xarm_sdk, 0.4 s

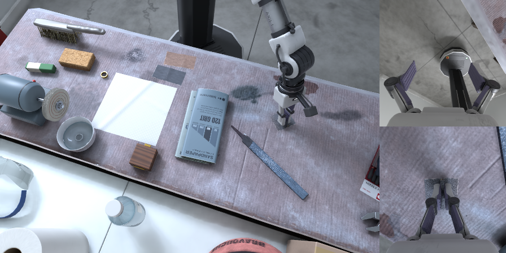R 793 -163 918, 34 -2 -94, -5 -100 1, 6. L 680 249 1177, 0 0 -100, 0 -100 0, 96. Camera 956 -574 1664, -35 16 -92, 45 89 -1
right.set_servo_cartesian([793.2, -162.5, 918.5, 179.7, -19.8, -3.0])
right.set_gripper_position(51)
left.set_servo_cartesian([679.5, 248.9, 1176.7, 180.0, 0.1, 0.0])
left.set_gripper_position(850)

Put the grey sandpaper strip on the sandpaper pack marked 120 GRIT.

right.set_servo_cartesian([779.7, -193.9, 972.2, 179.7, -19.5, 0.1])
right.set_gripper_position(0)
left.set_servo_cartesian([680.8, 248.6, 1175.9, 180.0, 0.1, 0.0])
